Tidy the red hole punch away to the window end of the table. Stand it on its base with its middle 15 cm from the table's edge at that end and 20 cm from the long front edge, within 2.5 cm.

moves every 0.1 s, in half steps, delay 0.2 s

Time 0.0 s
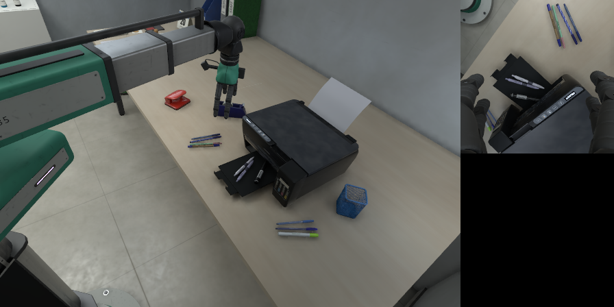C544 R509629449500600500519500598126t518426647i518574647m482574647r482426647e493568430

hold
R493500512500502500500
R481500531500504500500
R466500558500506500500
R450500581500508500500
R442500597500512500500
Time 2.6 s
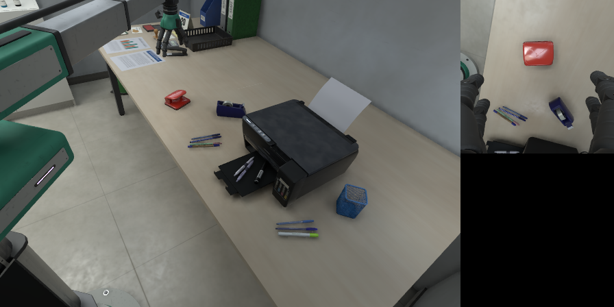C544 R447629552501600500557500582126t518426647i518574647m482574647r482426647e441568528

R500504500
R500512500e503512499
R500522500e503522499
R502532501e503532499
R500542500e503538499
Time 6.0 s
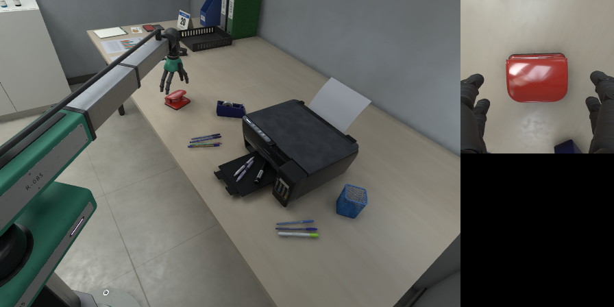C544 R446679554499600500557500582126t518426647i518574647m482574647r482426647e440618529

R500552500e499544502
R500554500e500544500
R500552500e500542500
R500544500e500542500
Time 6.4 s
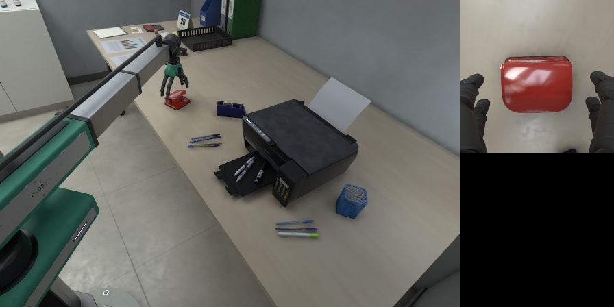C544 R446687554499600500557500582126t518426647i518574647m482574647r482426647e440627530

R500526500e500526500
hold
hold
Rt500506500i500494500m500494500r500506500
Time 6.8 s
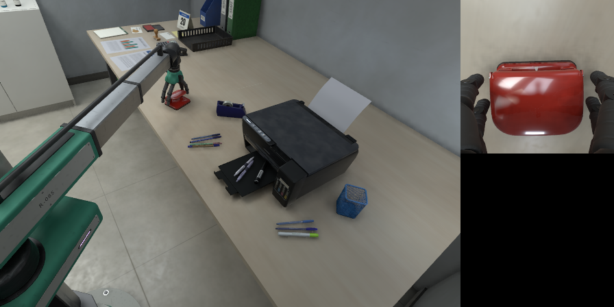C544 R446695554499600500557500582126t518426647i518574647m482574647r482426647e440633530

Rt500512500i500488500m500488500r500512500
hold
Rt500509499i500490499m500490499r500510499
Rt500506500i500489500m500489500r500511500
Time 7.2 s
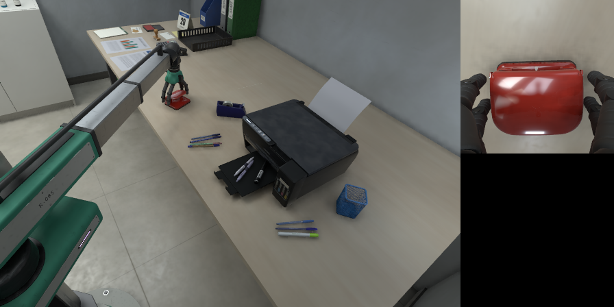C544 R446694554499600500557500582111t518436647i518563647m482563647r482437647e440633530

Rt500506500i500489500m500489500r500511500
Rt500493500i500501500m500488500r500512500
Ri500501500m500489500r500499500
Rt500501500i500496500m500499500r500502500
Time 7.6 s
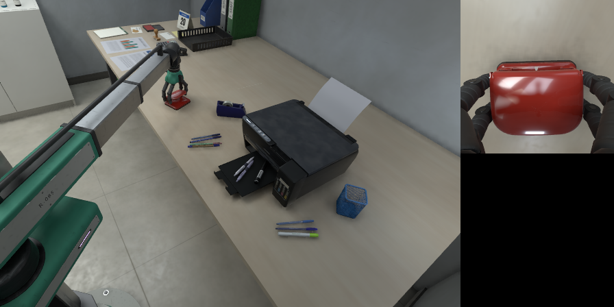C544 R446694554499600500557500582102t518440646i518558646m482553647r482446647e440633530

Rt500510501i500487501m500493501r500509501
Rt500516501i500481501m500486500r500518500
Rt500514501i500479501m500483500r500520500
Ri500479501
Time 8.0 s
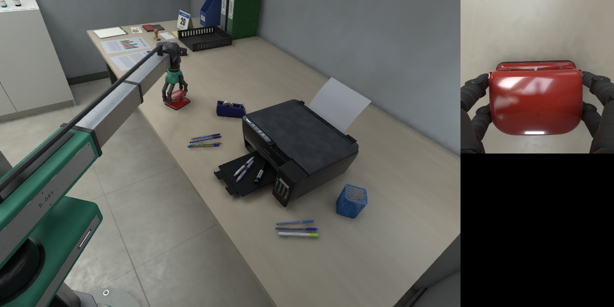C544 R446694554499600500557500582102t518439647i518557646m482550647r482447646e440633530

Ri500479501r500516501
Ri500480501
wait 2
R500498500
R500490500e500490500
R500474500e500474500
R500456500e500462500
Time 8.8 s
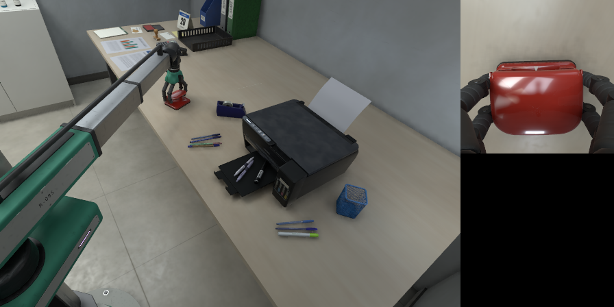C544 R446694554499600500557500582100t518441647i518557647m482548646r482450646e440632530

R500444500e500456500
R500440500e500456500
R500440500e500458500
R499442497e498458499
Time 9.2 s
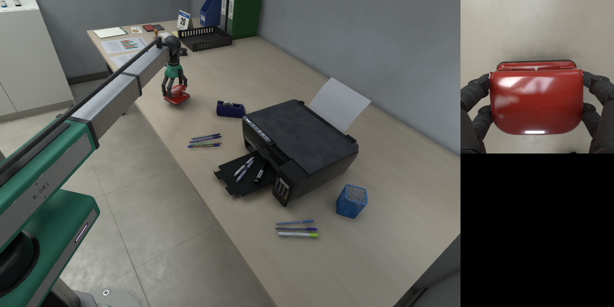C544 R446683554499600500557500582100t518441647i518557647m482548646r482450646e440623530

R499442497e498458499
R500448500e499458502
R500462500e499464502
R500482500
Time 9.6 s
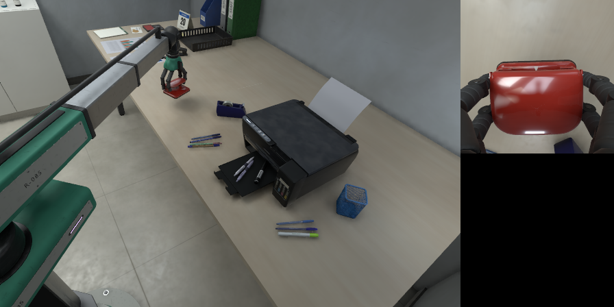C544 R446674554499600500557500582100t518441647i518557647m482548646r482450646e440613529

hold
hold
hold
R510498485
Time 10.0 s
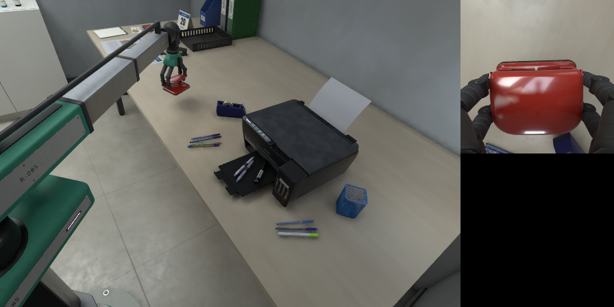C544 R446672554499600500557500582100t518441647i518557647m482548646r482450646e440610530

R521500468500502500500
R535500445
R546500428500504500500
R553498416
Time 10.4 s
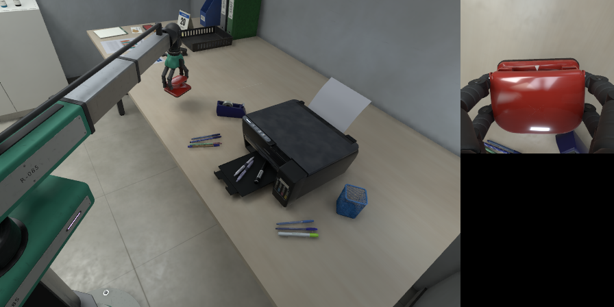C544 R450672547499600500558500582096t518442647i518554647m482548646r482450646e444611523

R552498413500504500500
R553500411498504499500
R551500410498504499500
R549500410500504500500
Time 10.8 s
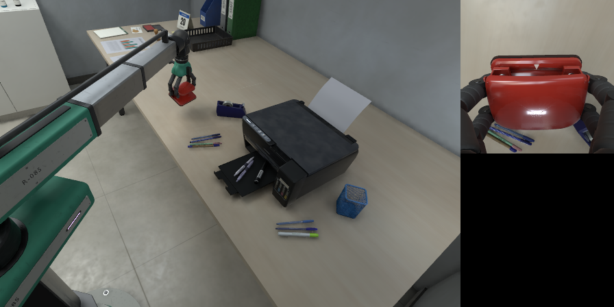C544 R463672525499600500560500580096t518442647i518554647m482548646r482450646e454610504

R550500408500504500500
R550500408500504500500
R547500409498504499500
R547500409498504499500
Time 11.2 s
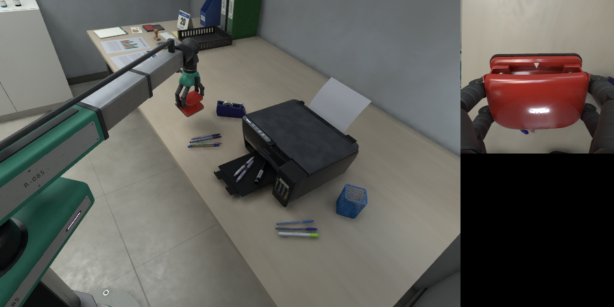C544 R473672507499600501563500578096t518442647i518555647m482548646r482450646e464610484

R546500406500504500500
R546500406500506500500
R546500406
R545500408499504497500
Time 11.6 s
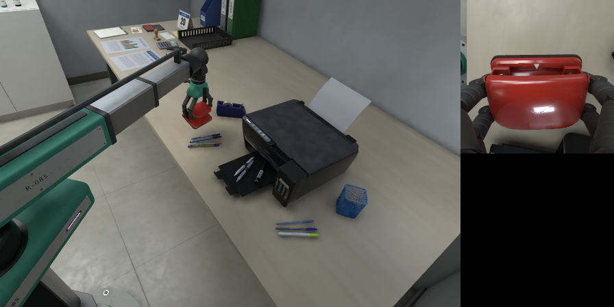C544 R483672487499600500565500576096t518442647i518555647m482548646r482450646e472610464

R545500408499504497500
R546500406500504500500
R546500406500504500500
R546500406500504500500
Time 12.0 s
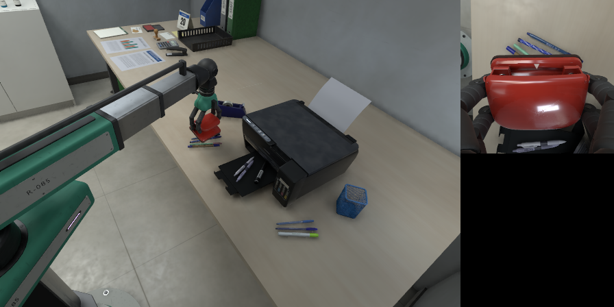C544 R495672463499600501568500573096t518442647i518555647m482548646r482450646e480610445

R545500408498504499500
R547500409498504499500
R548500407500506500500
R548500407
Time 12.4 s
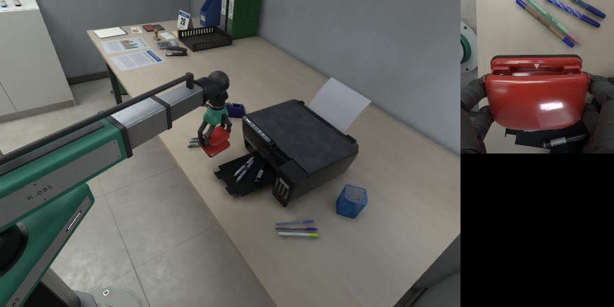C544 R504672445500600500570500572096t518442647i518555647m482548646r482450646e488610426

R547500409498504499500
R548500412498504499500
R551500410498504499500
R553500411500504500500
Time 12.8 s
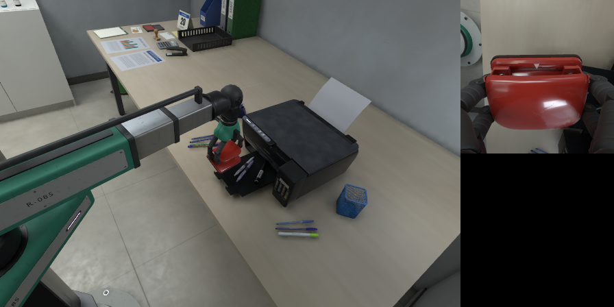C544 R516672422499600501573500569096t518442647i518555647m482548646r482450646e497610407

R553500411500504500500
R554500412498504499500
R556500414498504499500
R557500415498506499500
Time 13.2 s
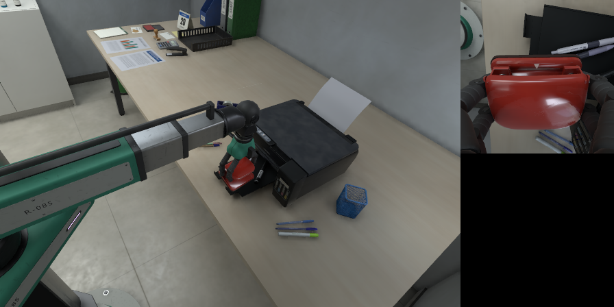C544 R527672404499600501574500567096t518442647i518555647m482548646r482450646e506610390

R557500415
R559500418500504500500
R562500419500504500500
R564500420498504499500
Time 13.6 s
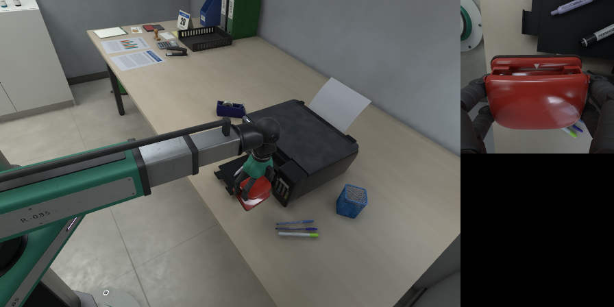C544 R542672383499600501577500564096t518442647i518555647m482548646r482450646e518610374

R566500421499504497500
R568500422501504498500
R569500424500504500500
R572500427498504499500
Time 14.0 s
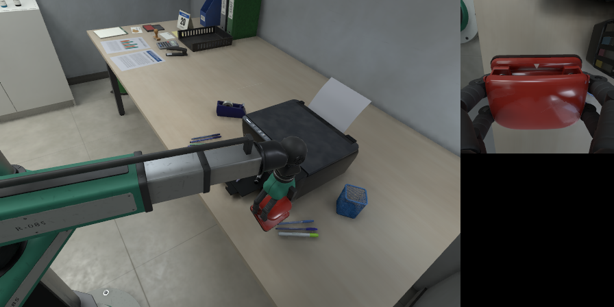C544 R555672367500600501579500562096t518442647i518555647m482548646r482450646e531610359

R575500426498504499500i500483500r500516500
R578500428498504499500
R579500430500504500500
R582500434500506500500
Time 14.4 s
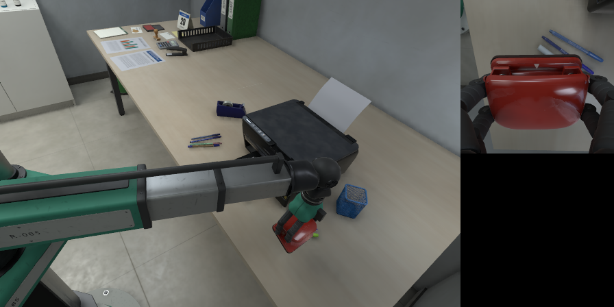C544 R572672351499600500581500559096t518442647i518555647m482548646r482451646e547610345

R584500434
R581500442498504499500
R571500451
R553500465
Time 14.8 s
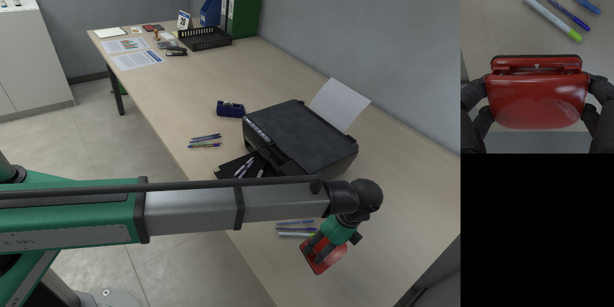C544 R592672335499600500583501556096t518442647i518555647m482549646r482451646e566610333

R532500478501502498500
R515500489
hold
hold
